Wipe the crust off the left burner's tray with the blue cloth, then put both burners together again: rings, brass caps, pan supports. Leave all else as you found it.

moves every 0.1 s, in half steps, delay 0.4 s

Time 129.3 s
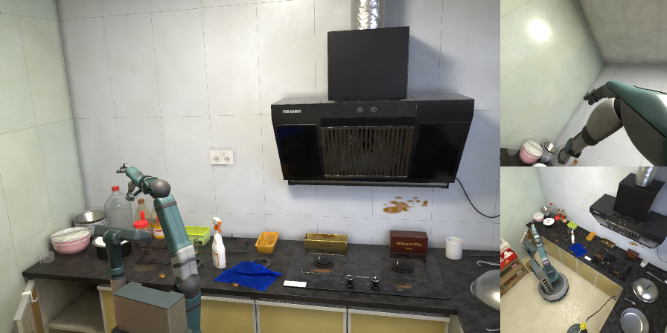C513 R363611661437554556468416544096t515488623i521606624m504606625e429690601

hold
R500498500
R500494500e500494500
R500486500e502486498
R500478500e502478498
R500472500e502472498
R500468500e502466498
R500462500e500462500
R500454500e494458506
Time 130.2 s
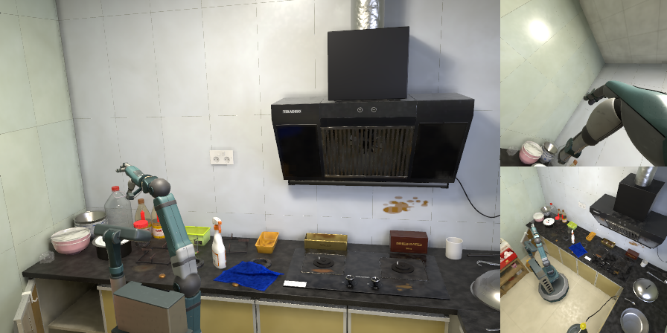C513 R363609661437554556468416544096t515488623i521606624m504606625e429689601

R500448500e487454511
R500450500e490454509
R500454500e496456504
R500456500e498458502
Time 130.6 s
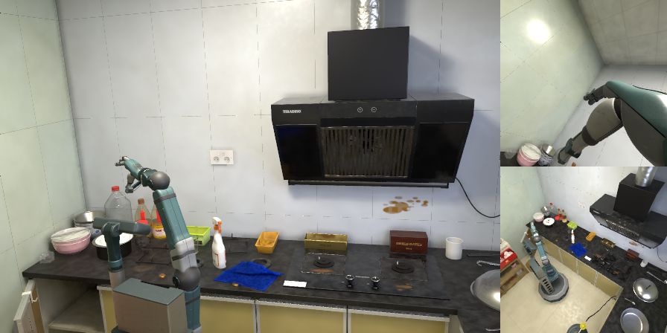C513 R363602661437554556468416544096t515488623i521606624m504606625e429682601

R500456500e498458502
R500458500e500458500
R500460500e504460496
R500460500e502458496
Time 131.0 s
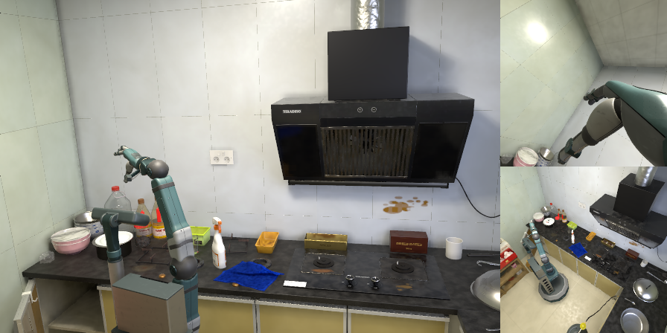C513 R363591661437554556467416544096t515488623i521606624m504606625e427672603

R500456500e500458502
R500458500e502458498
R500458500e500458500
R502458498e500458500
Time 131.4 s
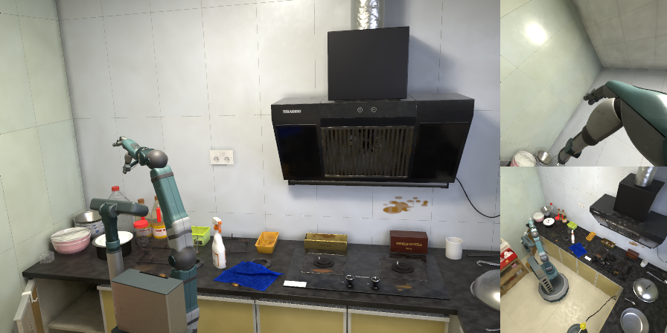C513 R363582661437554556468416544096t515488623i521606624m504606625e426663603

R500460500e502458498
R500456500e498458502
R500456500e498458502
R500460502e502458498
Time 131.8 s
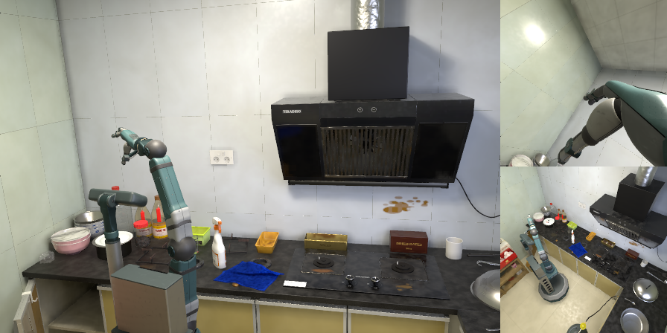C513 R363573661437554556468416544096t515488623i521606624m504606625e426654603

R500460500e504458496
R502456498e500458500
R500456500e500458500
R500460500e502458496
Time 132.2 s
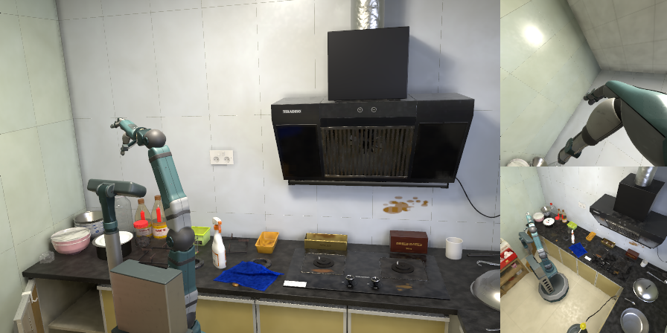C513 R363564661437554556468416544096t515488623i521606624m504606625e426645603

R500458500e500458500
R500458500e500458500
R500456502e498458502
R500458500e502458498
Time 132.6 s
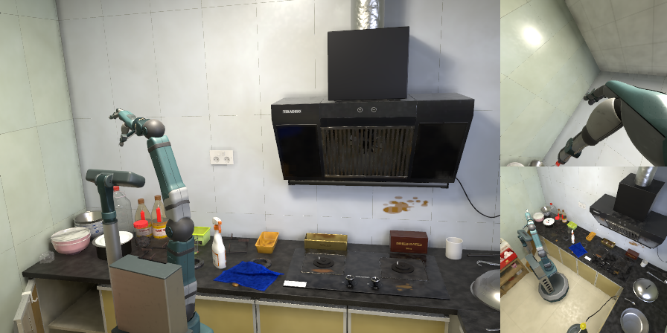C513 R363555661437554556468416544096t515488623i521606624m504606625e426636603

R500458498e502458498
R500458498e500458498
R500458500e500458500
R500458502e502458498
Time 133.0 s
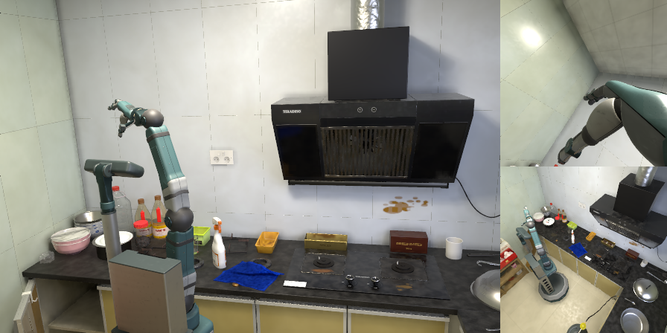C513 R363546662438554556468416544096t515488623i521606624m504606625e426627603

R502458500e500458498
R502456500e498458502
R500458500e500458502
R498460500e502458498
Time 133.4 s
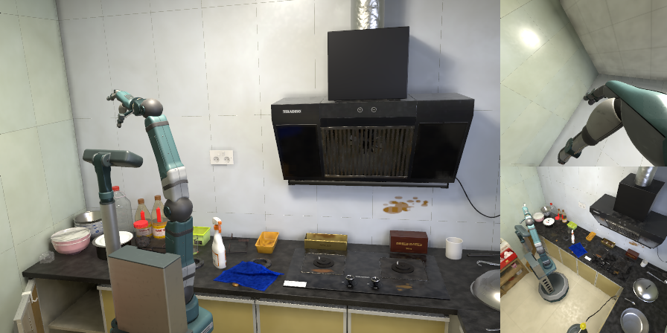C513 R363537661437554556467416544096t515488623i521606624m504606625e426618603

R500458500e500458500
R502456500e500458500
R500460500e504458496
R500464500e508460490
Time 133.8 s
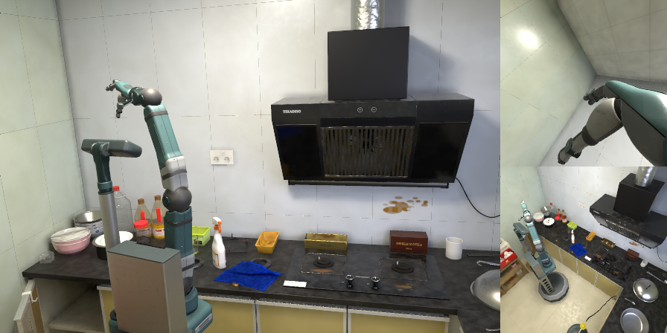C513 R363528662438554556468416544096t515488623i521606624m504606625e426609603

R500468498e515462485
R502476498e513470489
R500484500e504480494
R500490502e498490502
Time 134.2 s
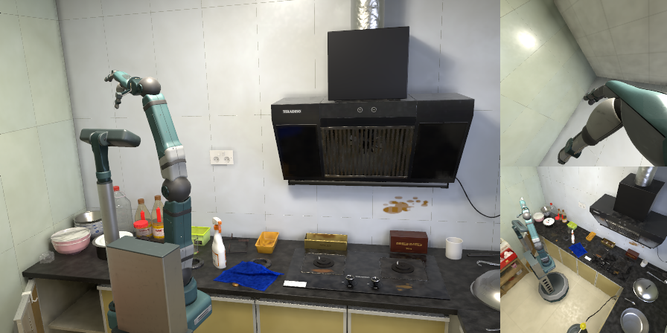C513 R363519662438554556468416544096t515488623i521606624m504606625e427600603

R500494500e498496502
hold
hold
hold
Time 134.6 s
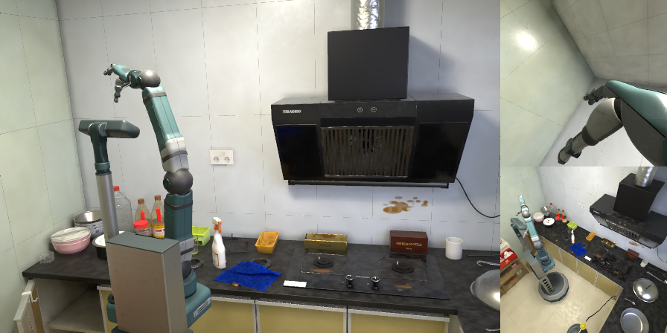C513 R363514661437554556467416544096t515488623i521606624m504606625e429593600

hold
B500500499
B502500493
B505500484
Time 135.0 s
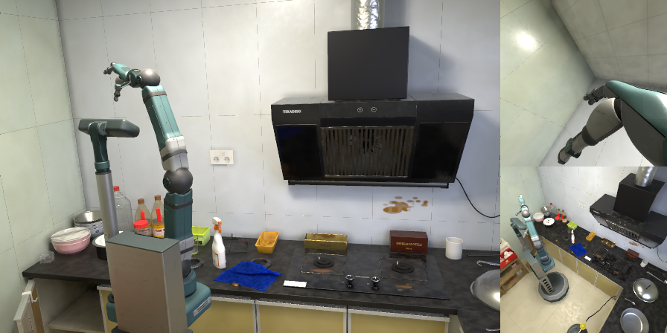C513 R363513661437554556468416544096t515488623i521606624m504606625e429593601

B508500473
R502500504 B511500463
B513499453
B516499445
B518499439
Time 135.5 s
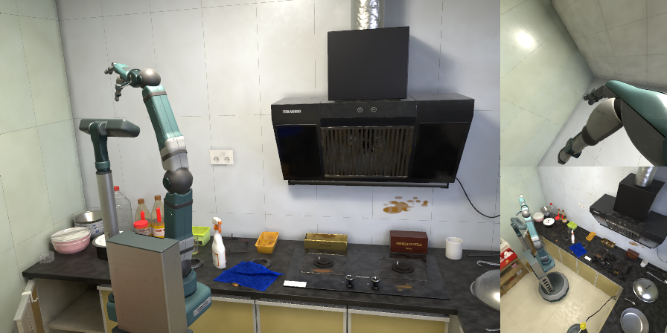C513 R365513663439554558468416545096t515488623i521606624m504606625e429593601

B520499433
R502498500 B521498426
B522498422
B523498421
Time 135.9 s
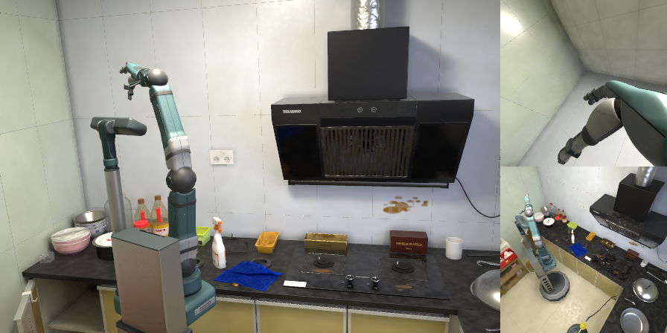C513 R377513673447554565475416549096t515488623i521606624m504606625e432593603

R502500498500500500500 B524498420
R502500500 B524498420
B523498421
B522498423
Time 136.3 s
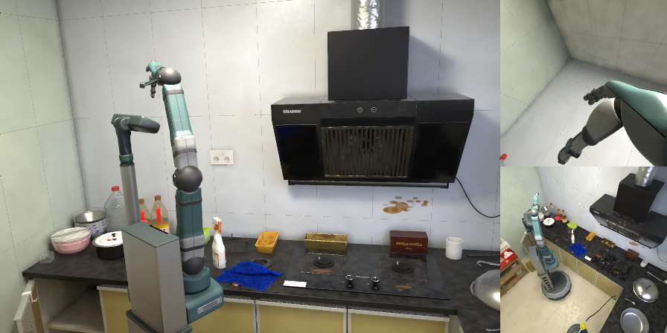C513 R398513686462554575486416553096t515488623i521606624m504606625e437593606

B521498427
B520499433
B518499439
B516499446
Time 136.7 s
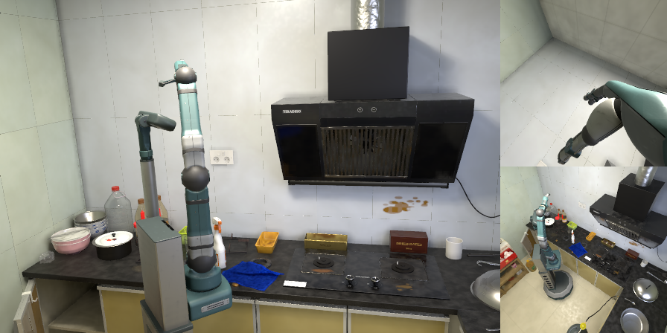C513 R425513695481554582499416555096t515488623i521606624m504606625e444593608

B513499454
B511499463
B508499473
R498500500 B505499483
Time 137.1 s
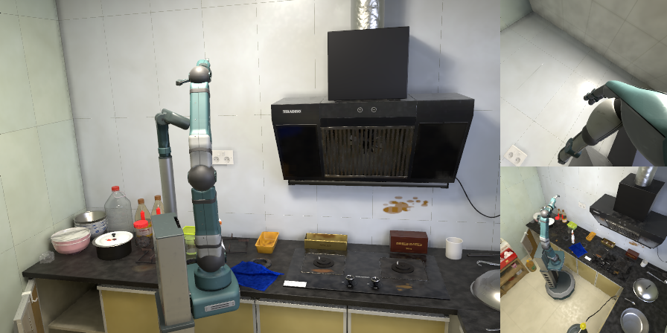C513 R450513697499554584510416554096t515488623i521606624m504606625e449593608

hold
hold
hold
hold
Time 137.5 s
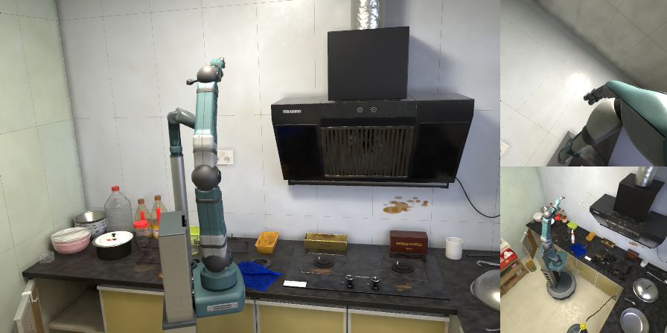C513 R463513696508554584517416552096t515488623i521606624m504606625e453593608

hold
hold
R505516528498500500500t500505501i500495501m500494500 B500500500
R511534561494500500500t500512501i500488501m500488500
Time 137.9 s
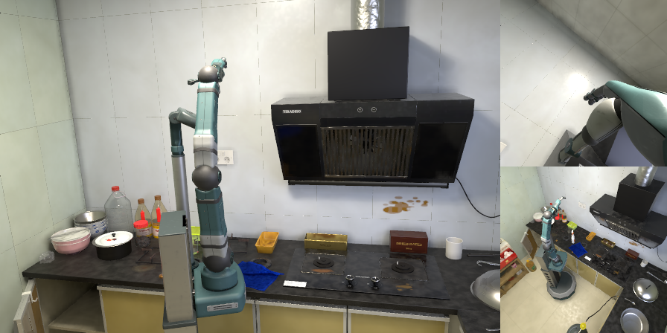C513 R464513696509554584517416552096t515488623i521606624m504606625e453593607

R517550589492500500500i500486501m500488500
R519560605490500499500t500513500i500489500m500488500
R520566609490500499500t500503500i500499500m500499500
R520568609490500499500t500514501i500493501m500495500
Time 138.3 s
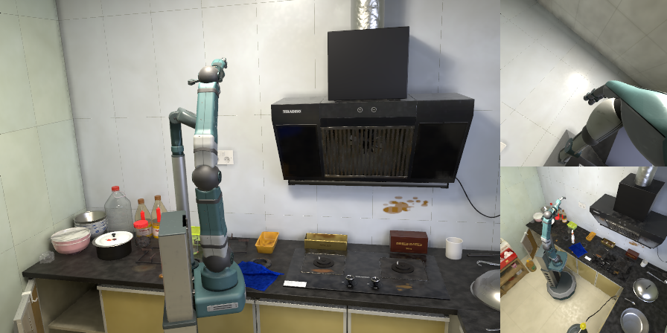C513 R464514698509554583517417553096t515489623i521604625m504605625e453593607

R521574605488500499500t500505500i500498500m500499500
R519580599486500501500t501515500i500491500m500494500
R517590589486500501500t500498499i500500499
R518600579486500499500t500505500i500497500m500496500
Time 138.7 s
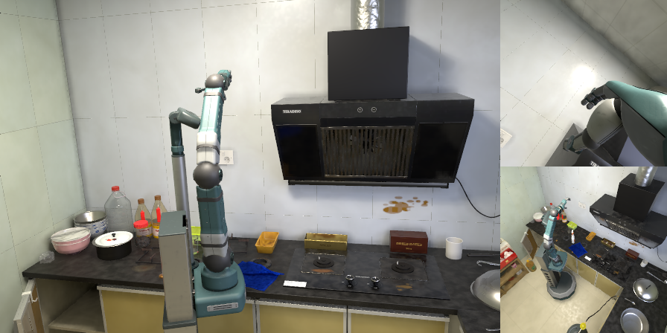C513 R468526719509560579517421558073t515503624i521590626m504591625e454592611

R517608563486500499500t499493500i500502500m500499500
R515616551486502501500
R514620535484502503500
R511624523484502501500
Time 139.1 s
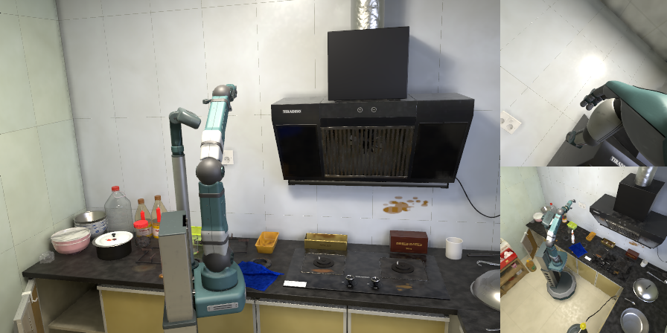C513 R472544740509568573517427566057t516514625i521584626m504588625e455591619

R510626508484502501500
R508626500484502501500
R508626494484502503500
R508628494484502503500
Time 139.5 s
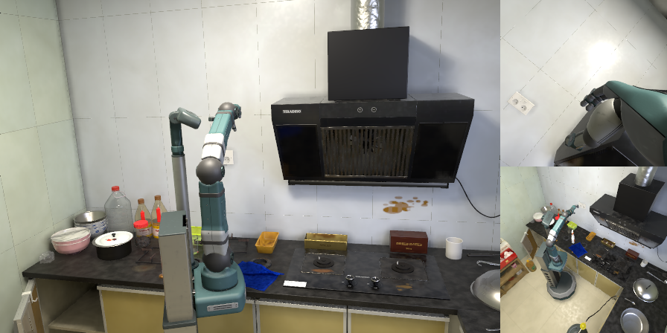C513 R475569751509575565518435573063t515508625i521586626m504586625e455591619

R506628492482502501500
R506628492482500501500
R508628492484502503500
R508628494484502503500
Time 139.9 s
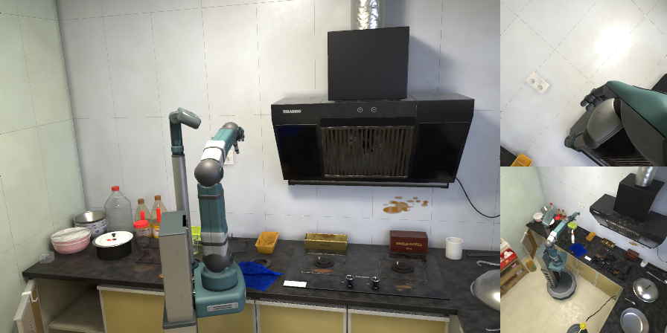C513 R477597752509582556519443580064t515507625i521586626m504586625e454592615

R508628494484502503500
R508628494484502503500
R508628492484502503500
R508630492484500501500
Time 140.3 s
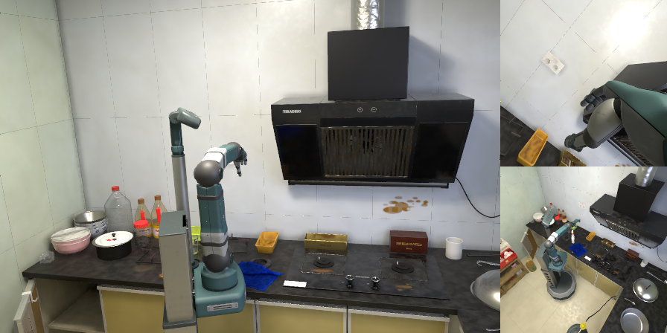C513 R479625750508589546521454586064t515507625i521586626m504586625e454592614

R506628494484500501500
R506628494484502503500
R508628494484502503500
R508628494484502503500
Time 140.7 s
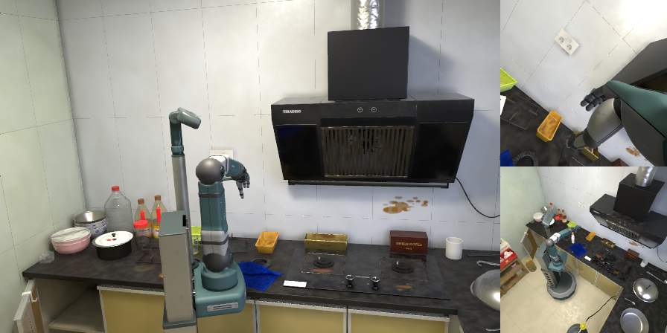C513 R480653748506594535523465591064t515507625i521586626m504586625e455591620

R508630492484502503500
R508630492484502503500
R508628494486502503500
R508628494486500503500
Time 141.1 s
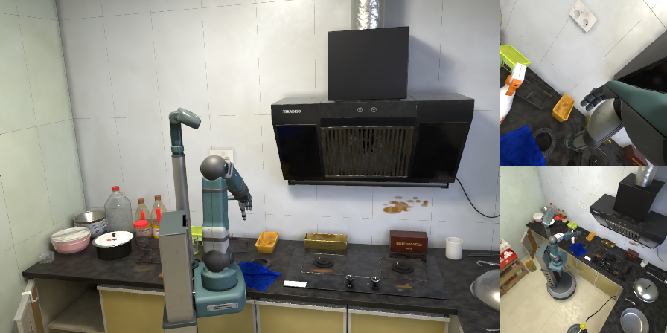C513 R482681747505597524524476594064t515507625i521586626m504586625e458592633

R508622492486500503500
R506616492486500503500
R506594496490500501500
R504570496492500502500
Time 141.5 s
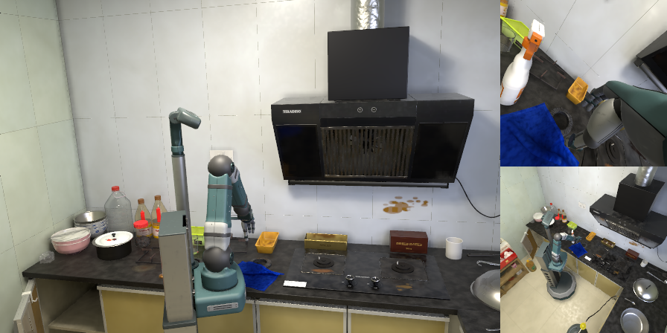C513 R483709745502599512526488596064t515507625i521586626m504586625e463596652

R502538496
hold
hold
hold
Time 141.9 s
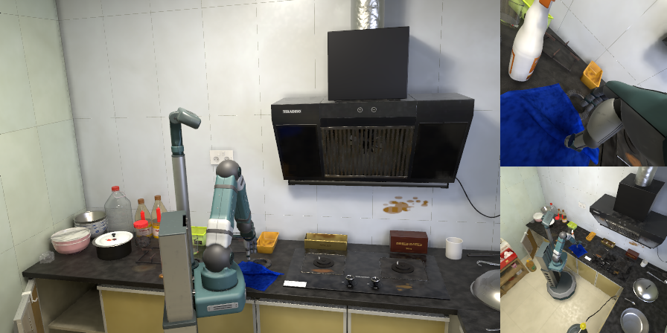C513 R484734744501600502526498596064t515507625i521586626m504586625e468606670

R496522496
R491544490
R487558487500498500500
R487558487
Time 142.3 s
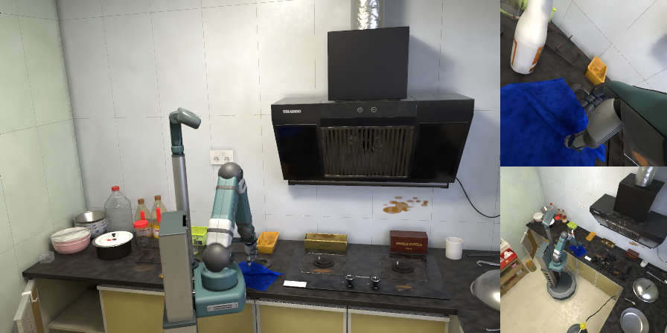C513 R485738743500600500526500596064t515507625i521586626m504586625e470608674

R489550489
R492536492
R496518496500500500500
hold
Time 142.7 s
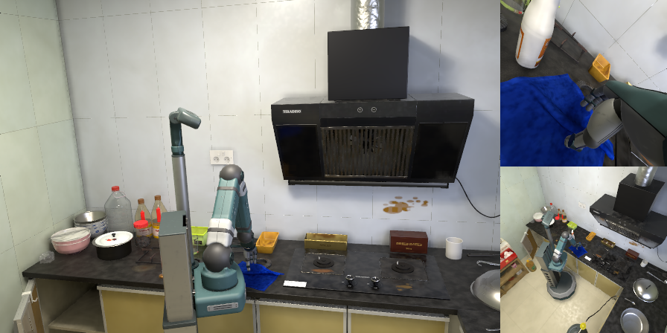C513 R483746741500600500526500597064t515507625i521586626m504586625e470613679

hold
hold
R500502500
R500504500
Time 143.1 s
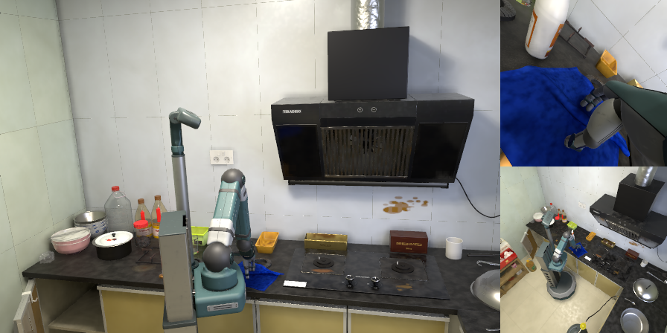C513 R481754740500600500525500597064t515507625i521586626m504586625e471618684

R500504500
R500504500
hold
hold
hold
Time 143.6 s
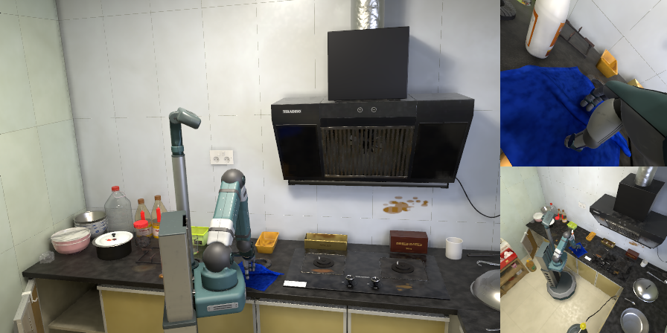C513 R481755740500600500525500597064t515507625i521586626m504586625e471618685

Rt500504500i500496500m500495500
hold
Rm500495500
Rt500504500i500496500m500495500
Ri500496500m500495500
Rt500504500i500495500m500495500
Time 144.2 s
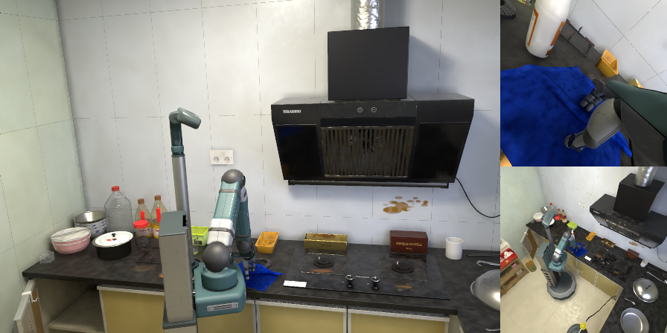C513 R481755740500600500525500597063t515507625i521585626m504586625e471619685

Rt500504500i500495500m500495500
Rt500504500i500494500m500495500
Rt500504500i500494500m500495500
Rt500504500i500493500m500495500
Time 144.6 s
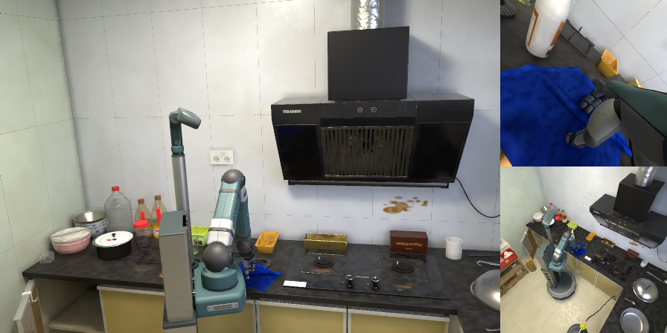C513 R481755740500600500525500597052t515512625i521580626m504579625e471619685

Rt500505500i500493500m500495500
Rt500505500i500493500m500495500
Rt500505500i500493500m500495500
Rt500505500i500493500m500495500
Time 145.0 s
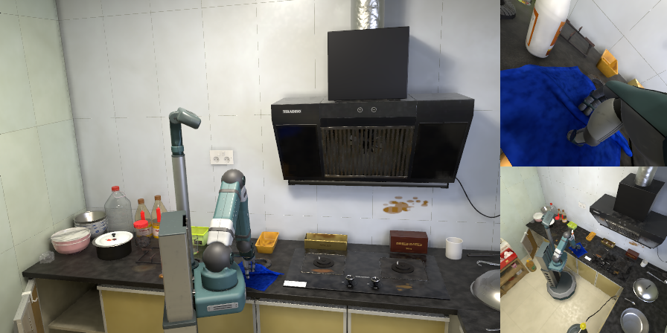C513 R481755740500600500525500597041t515517625i521573626m504573625e471619685

Rt500506500i500493500m500495500
Rt500506500i500493500m500495500
Rt500506500i500493500m500495500
Rt500506500i500493500m500494500
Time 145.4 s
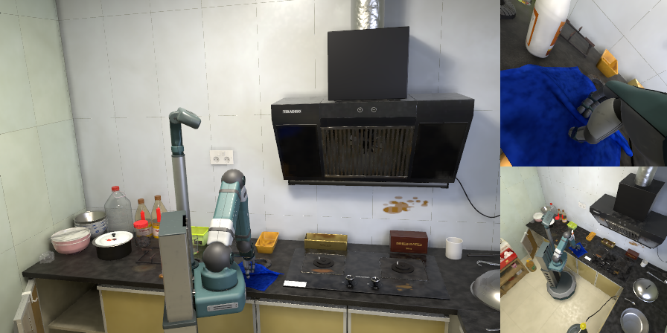C513 R481755740500600500525500597029t515522625i521565626m504567625e471619685

Rt500506500i500492499m500494500
Rt500506500i500492498m500494500
R500502500t500506500m500494500
R500506500t500507499m500494499
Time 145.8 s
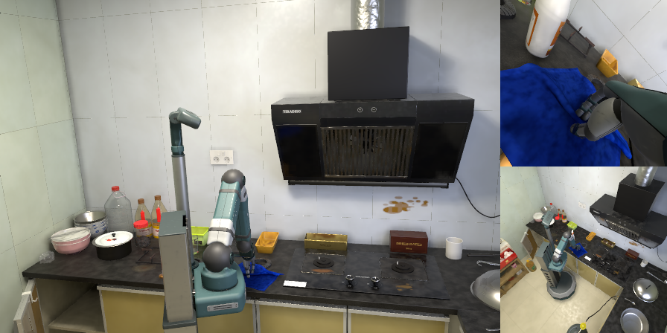C513 R481755740500600500525500597015t515529625i521557626m504561626e471619685

R500506498m500494499
R500504498t500505498i499497499m500498499
R500504500t501516495i499490496m500496497
R500504500t502527490i498483493m500492496
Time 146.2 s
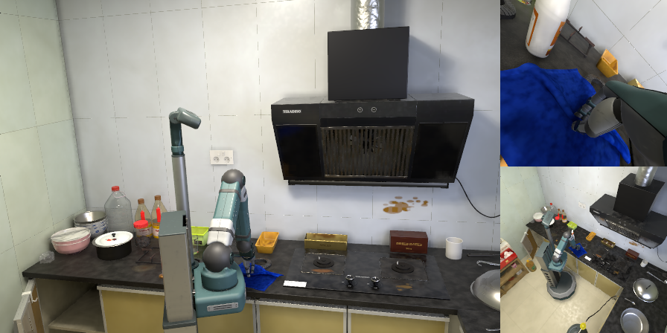C513 R481755740500600500525500597004t515533625i521551626m504554626e471619685

Rt504534485i497478489m501490494
R500504498m501490495
hold
hold
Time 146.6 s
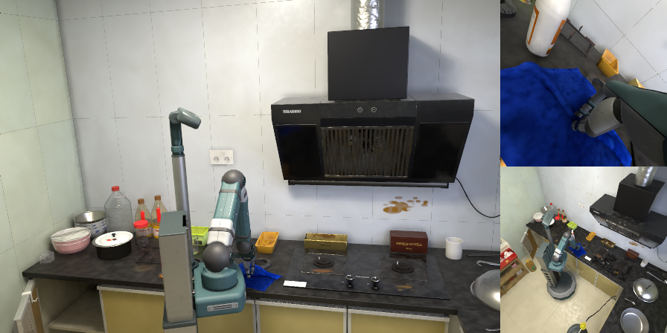C513 R481756740500600500525500597002t515534625i521551626m504551625e472619686

R498504500t503533485
R498506500
hold
hold
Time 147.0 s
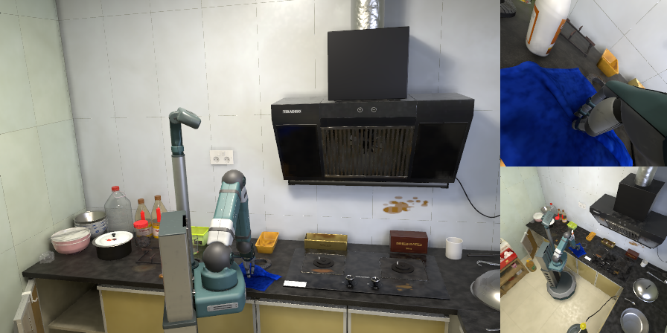C513 R482756740500600500525500597000t516536625i522551626m504550625e472620686

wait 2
R500474498
R500440498
R500406500
R506390498
R530388502500506500500
R556400501500512500500
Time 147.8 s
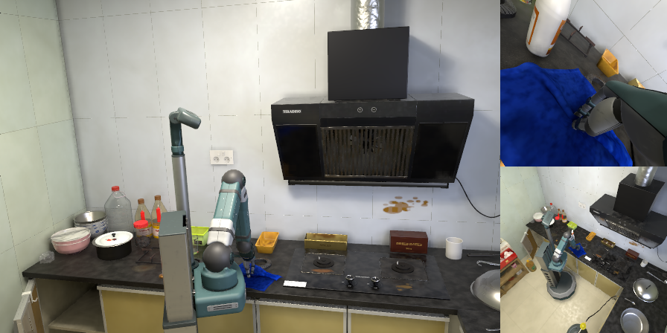C513 R481755740500600500525500597000t516536625i522551626m504550625e471618684

R586426502500518500500
R608454504500522500500
R622470502498524500500
R624476500500524500500
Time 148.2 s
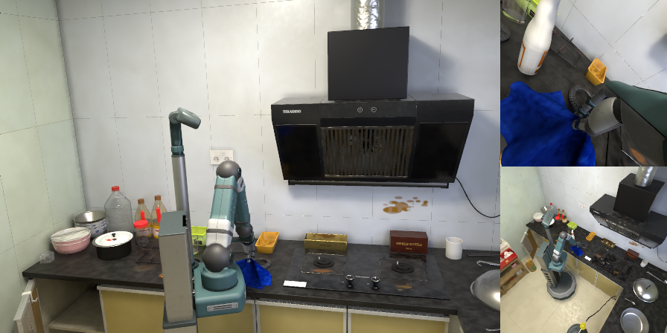C513 R484733740500600500527500596000t516536625i522551626m504550625e468604668

R626482500500524500500
R628490501500522500500
R628500501500522498500
R628506501500520498500
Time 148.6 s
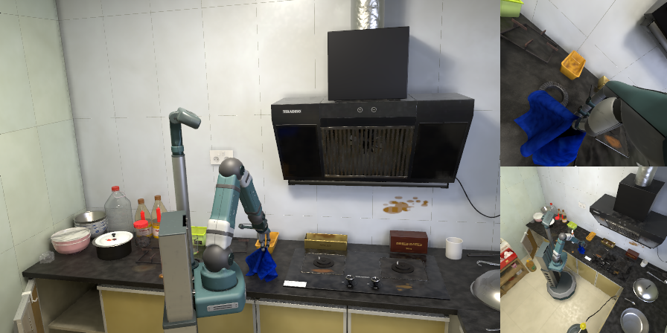C513 R505721741500600500541500591000t516536625i522551626m504550625e472601661

R628512501500518498500
R626516500500518498500
R620516500502516498500
R610516498502514498500
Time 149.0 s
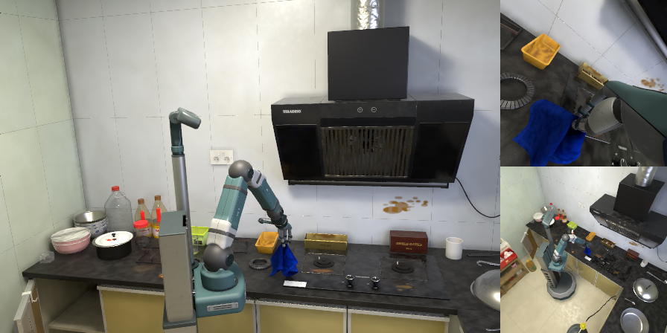C513 R531718741499600500556501583000t516536625i522551626m504550625e482605663

R592514499500512498500
R568510499500508500500
R536504498
R514502497502502498500
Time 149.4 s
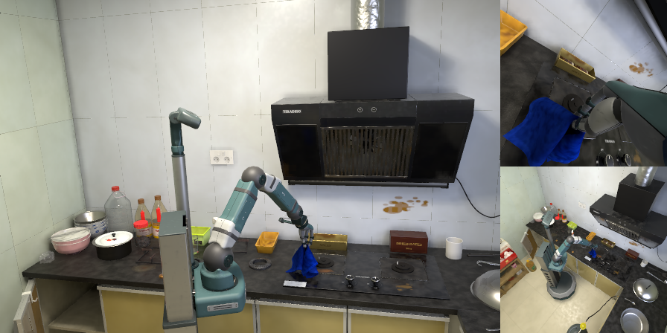C513 R557721742500600500567501575000t516536625i522551626m504550625e494613667

hold
hold
hold
hold
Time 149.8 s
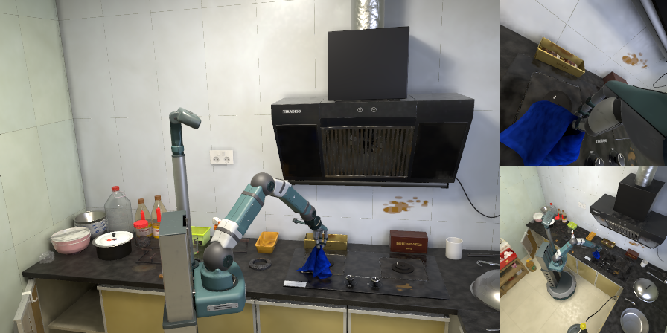C513 R571723742500600499571501570000t516536625i522551626m504550625e502620669

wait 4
R474504509500496500500
R449516515500492500500
R447552513500492500500
R461590510500494500500
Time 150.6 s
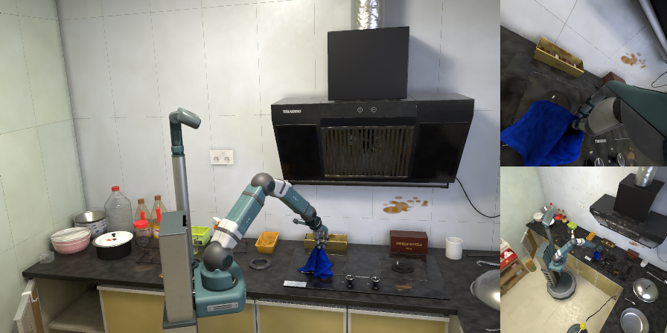C513 R572723742500600500571500570000t516536625i522551626m504550625e502620669

R480608507
R492600504
R498580500500500500500
R500556500
